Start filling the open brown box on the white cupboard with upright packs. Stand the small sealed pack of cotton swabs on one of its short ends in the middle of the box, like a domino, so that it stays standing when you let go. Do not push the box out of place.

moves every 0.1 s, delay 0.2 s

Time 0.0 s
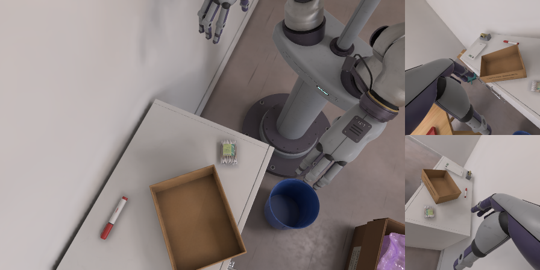C568 R518654390500600499433499426105t516488636i528615637m506616638r482616634 L567661306500600500568500573106t517512636i528385637m505384638r482384634

hold
Rm500498500
Rm500480500r501490502
Rm500458495r504459498
Rm500437476r506431479
Rm500443461r505433459
Rr503461465
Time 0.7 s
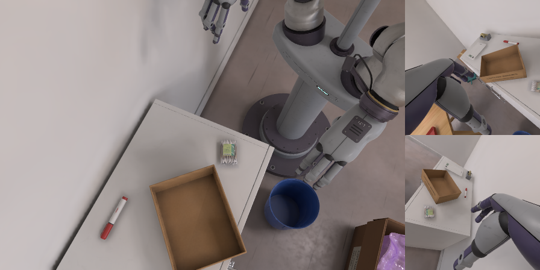C568 R518654390500600499433499426088t516488636i528615637m505571631r486573631 L567661306500600500568500574106t517512636i528385637m505384638r482384634

Rr501484475
Rm500497495r500495488
Ri500499500r500497492
R500505494501502499500t500506501i499494501
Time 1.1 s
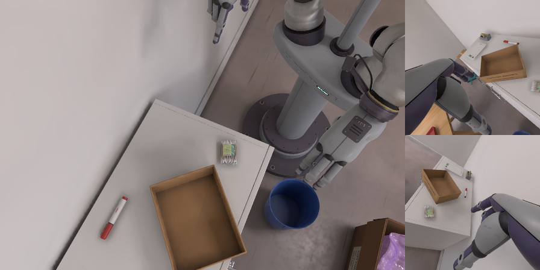C568 R518654390500600499433499426072t517488636i528615637m505537599r489532593 L567661306500600500568500574106t517512636i528385637m506384638r482384634

R500514486502506498500t500511501i499489501
R501524476502511497500t500512501i499487501
R502532468502514497500t500505501i500496501m500499499
R502536464502515498500t500518501i499483501m500498496r500499496
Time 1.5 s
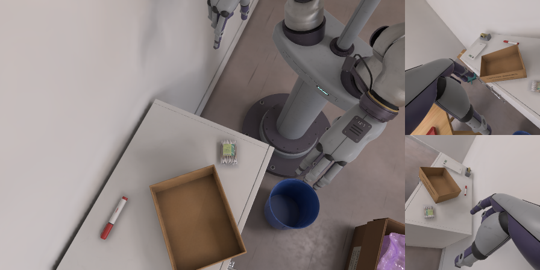C568 R519660385503600501426503432056t517498637i527604639m506537599r489530588 L567661306500600500568500574106t517512636i528385637m505384638r482384634

R502537463501516499500t500503499i500498499m500499500r500500501
R502537464500516499500t500499499i500502499m500501501r500500501
R502538465499515500500t500499499i500503499m500501502
R502539465498515501500t500498500i500501500
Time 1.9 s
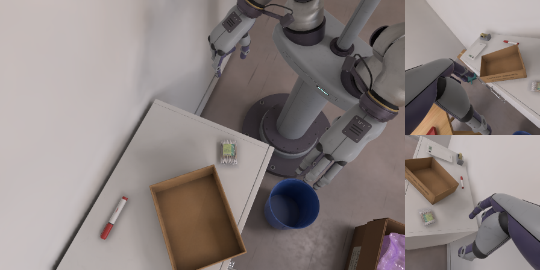C568 R520676368507600502413507452045t517505637i527598639m505536598r489530588 L567661306500600500568500574106t517512636i528385637m506384638r482384634

R502539466497514501500
R502540467496514501500
R503540468496514502500
R503542468495513502500
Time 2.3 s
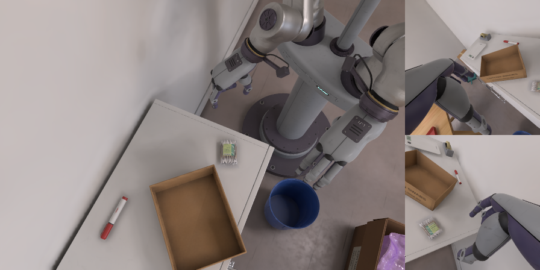C568 R520694353506600498404505472048t517503637i527599639m505536598r489530588 L567661306501600500568500574106t517512636i528385637m505384638r482384634

R503542470494512502500
R502543472494511502500
R502544473493511502500
R502539478494509501500
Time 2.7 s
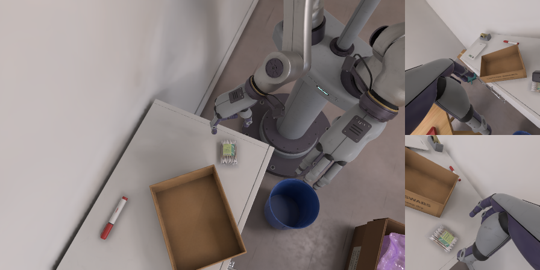C568 R522713339502599490400501490048t517503637i527599639m506536598r489530588 L567661306500600500568500574106t517512636i528385637m506384638r482384634

R502532484495506501500
R501520490497503501500
R500508496499501500500
hold
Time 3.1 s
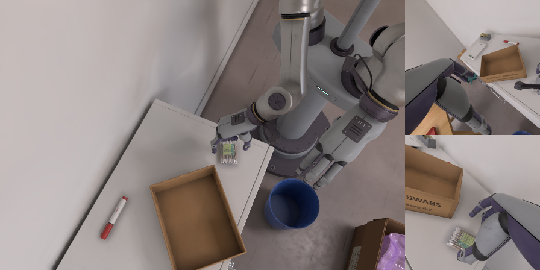C568 R522726332500599483400500500048t517503637i527599639m506536598r489530588 L567661306500600500568500574106t517512636i528385637m505384638r482384634

hold
R501502500
R501512499
R500522499
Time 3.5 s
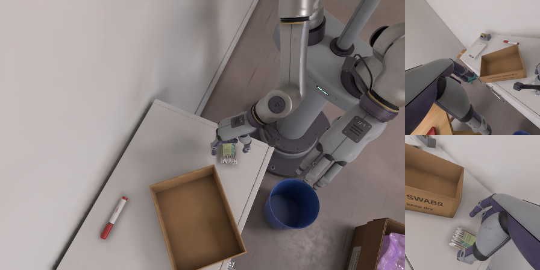C568 R522727331500598483400500501048t517503637i527599639m506536598r489530588 L567661306500600500568500574106t517512636i528385637m505384638r482384634

R500525499
R500522500
R500515500499500500500
R500509500
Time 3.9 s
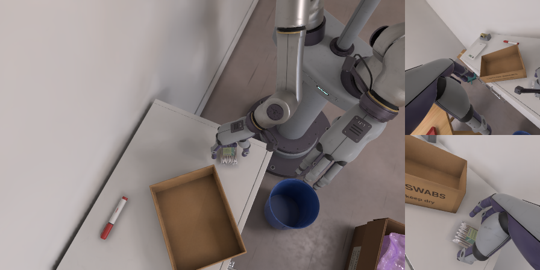C568 R522737331500599483400500501048t517503637i527599639m505536598r489530588 L567661306500600500568500574106t517512636i528385637m506384638r482384634

R500505500
R500502500
hold
hold
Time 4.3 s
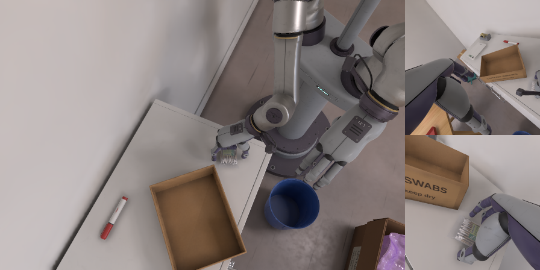C568 R522740331500598482400500501048t517503637i527599639m506536598r489530588 L567661306500600500568500574106t517512636i528385637m505384638r482384634

Rt500505500i500497500
Rt500510500i499491500
R500501500t500511500i499490500
Rt500510500i499491500
R500502500t500510500i499490500
Rt500499500i500497500
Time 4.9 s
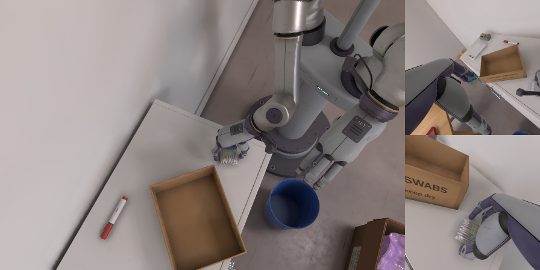C568 R522740331500598482400500501031t517514637i526589639m506536598r489530588 L567661306500600500568500574106t517512636i528385637m505384638r482384634

Rt500500499i500498499m500500499r500500499
Rt500501499i500498499m500499498r500500498
Rt500503500
Rm500499498
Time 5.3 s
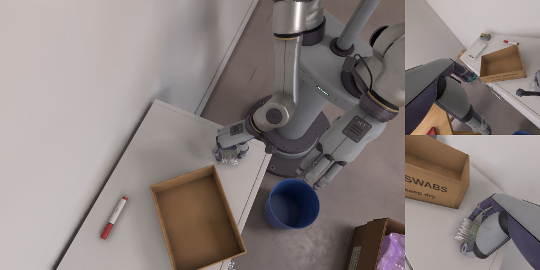C568 R522740331500598482400500501026t517517636i525584638m505536598r489530587 L567661306500600500568500574106t517512636i528385637m505384638r482384634

Rr500500499
R500500500501499500500
R500500500503497501500i500499500
R501500500506494501500
R502499499510491502500
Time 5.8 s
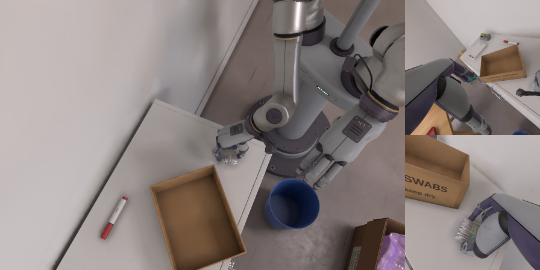C568 R522740331500599483400500500024t517519637i525583638m506535596r489530586 L567661306500600500568500574106t517512636i528385637m505384638r482384634

R503499499512489503500t500501500i500499500
R504499499512488503500
R503500500513488504500
R503500500513488505500i500499500
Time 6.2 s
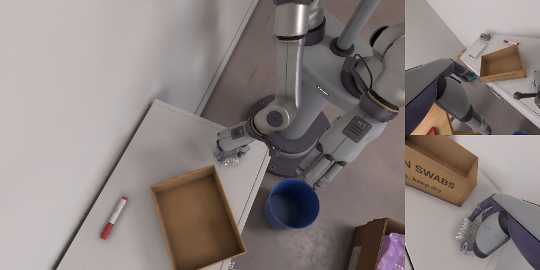C568 R523740331498600496401498487023t517519637i525582638m506535596r489530585 L567661306500600500568500574106t517512636i528385637m506384638r482384634

R504500500512488506500
R505500499511488506500
R505500499512488506500t500501500i500499500
R504500500512488507500
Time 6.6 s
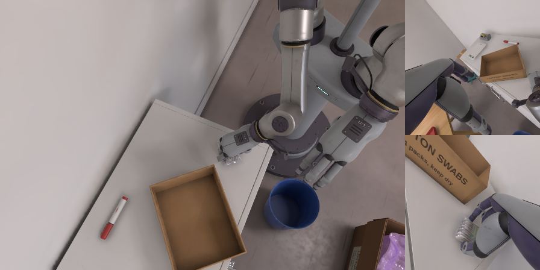C568 R524740332488598516406494466023t517519637i525582638m505535596r489530585 L567661306500600500568500574106t517512636i528385637m506384638r482384634

R504500500511488508500
R505501500510488508500t500501500
R506501500510487508500i500499500
R505501501510488509500
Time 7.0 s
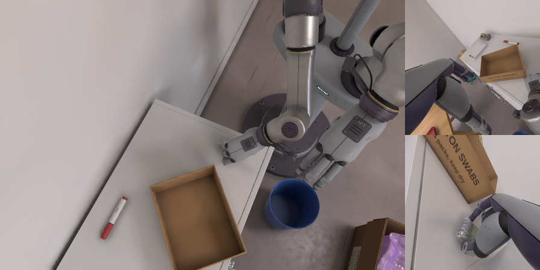C568 R526740333476593528413492451022t517519637i525581638m505535596r489530585 L567661306500600500568500574106t517512636i528385637m505384638r482384634

R505501501509488509500t500501500
R505501501509488510500i500499500
R506501502508488510500t500502500
R506501502507488510500
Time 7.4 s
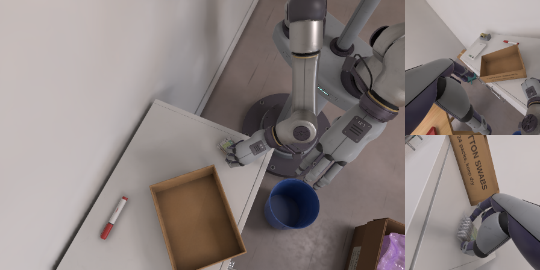C568 R527740333455582535428490432022t517520637i525581638m505535596r489530585 L567661306500600500568500574106t517512636i528385637m505384638r482384634

R505501502507488511500i500499500
R505502502507488512500
R505502502506488511500i500498500
R504502502505491509500
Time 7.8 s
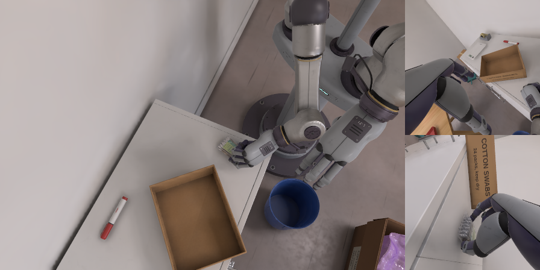C568 R529739334436569534444487418020t517521637i525580638m505535596r489530585 L567661306500600500568500574106t517512636i528385637m506384638r482384634

R503502502504493507500t500502500
R502501501502496504500
Ri500499500
Ri500498500
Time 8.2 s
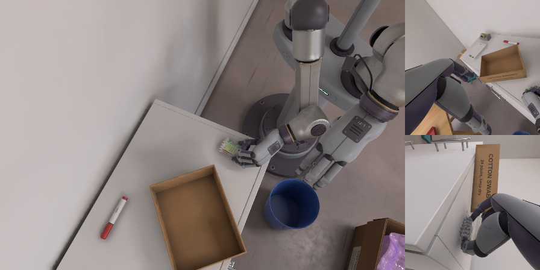C568 R530740335423558528457487411019t517521637i525579638m505535596r489530585 L567661306500600500568500574106t517512636i528385637m506384638r482384634

hold
R499499500t500502500
R499493500499500499500
R499485499498501499500
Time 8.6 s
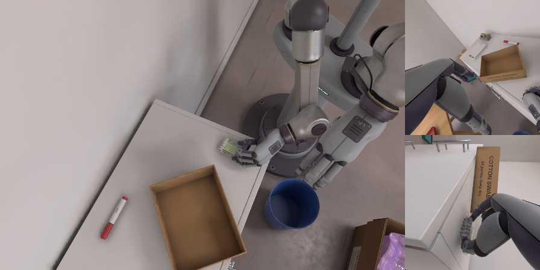C568 R530740335423557528457487411018t517522637i525578638m506535596r489530585 L567661306500600500568500574106t517512636i528385637m506384638r482384634

R498475497496502498500i500498500
R496466495494502497500
R493459492490504495500t500502500
R491458489487506493500
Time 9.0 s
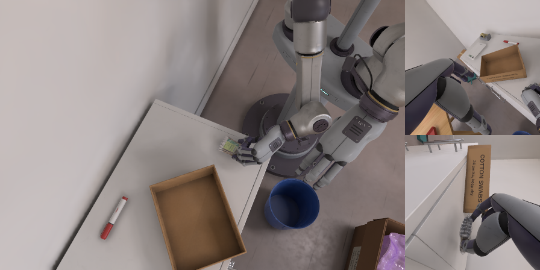C568 R529729333426561526455483413017t517523637i525577638m505535596r489530585 L567661306500600500568500574106t517512636i528385637m506384638r482384634

R490462488486506492500
R490468487485506492500i500498500m500500501r500500501
R489473487485506492500t500502500
R489478487485505491500
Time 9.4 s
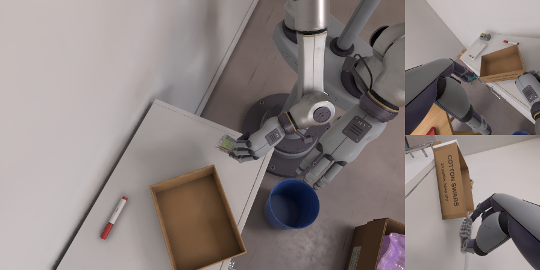C568 R525713328436574518444471422016t517524637i525577638m506535596r489530586 L567661306500600500568500574106t517512636i528385637m505384638r482384634

R488481487485505491500t500503499i500498499
R488484487485506491500
R489487486485506491500i500498500
R489488486485506492500
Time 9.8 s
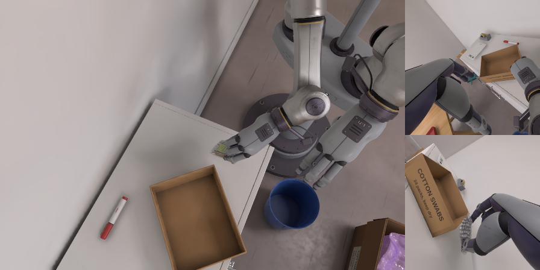C568 R521705321448585505433464435013t517525637i525576638m505535597r489530586 L567661306500600500568500574106t517512636i528385637m505384638r482384634

R488489486485506491500
R488492486485505491500
R488494485485505491500
R488496485485506491500
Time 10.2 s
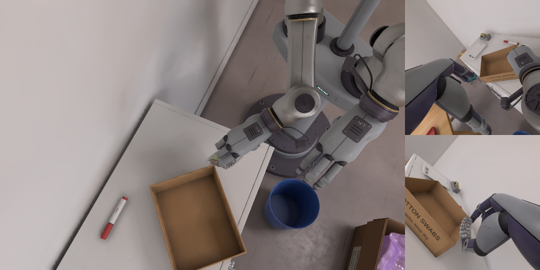C568 R516700314460591490423461450013t517526637i525575638m505535597r489530586 L567661306500600500568500574106t517512636i528385637m506384638r482384634

R488497485486506491500
R487498485486506490500
R488499485486505490500
R488501485485505490500
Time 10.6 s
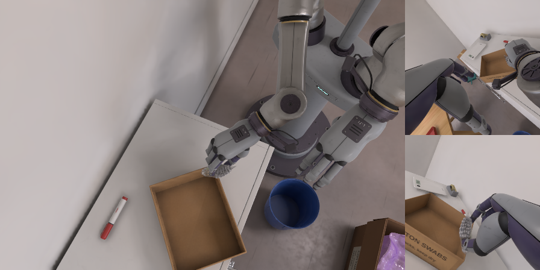C568 R511699307472592473413464466013t517526637i525575638m506535597r489530586 L567661306500600500568500574106t517512636i528385637m505384638r482384634

R488503484485506491500
R487504484486506491500
R488507483486506490500
R488508483486506490500
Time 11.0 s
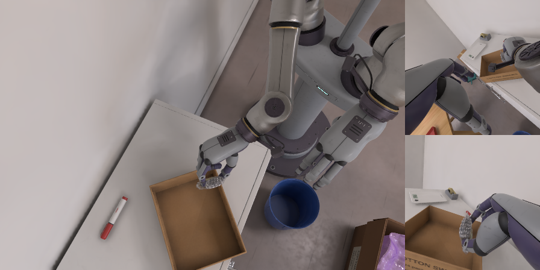C568 R506700299483588455406472481013t517526637i525575638m506535597r489530586 L567661306500600500568500574106t517512636i528385637m506384638r482384634

R487512483486505489500
R487513484486505489500
R490513486489505491500
R493511490492503494500
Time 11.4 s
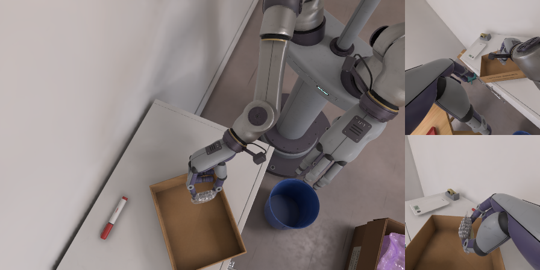C568 R501704291493578438401486494013t517526637i525575638m505535597r489530586 L567661306500600500568500574106t517512636i528385637m506384638r482384634

R497507494495502497500
hold
R500500500
hold
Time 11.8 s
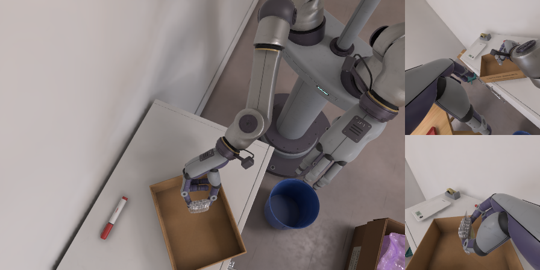C568 R500707288495574433400492498013t517526637i525575638m505535597r489530586 L567661306500600500568500574106t517512636i528385637m506384638r482384634

hold
hold
hold
hold
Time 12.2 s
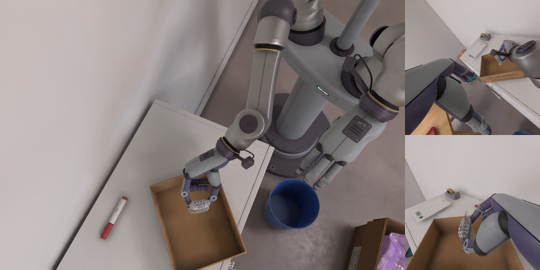C568 R500707288495574433400491498013t517526637i525575638m506535597r489530586 L567661306500600500568500574106t517512636i528385637m505384638r482384634

hold
hold
hold
hold
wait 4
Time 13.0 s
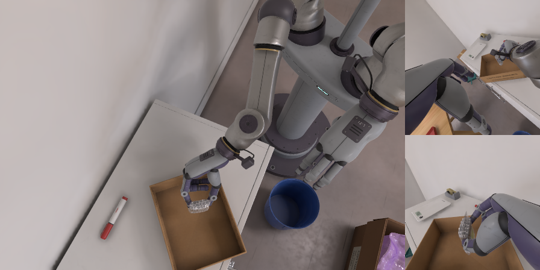C568 R500707288495574433400491498013t517526637i525575638m506535597r489530586 L567661306500600500568500574106t517512636i528385637m506384638r482384634

R499511496
R498522491501500500500
R497533487
R496537486501500501500
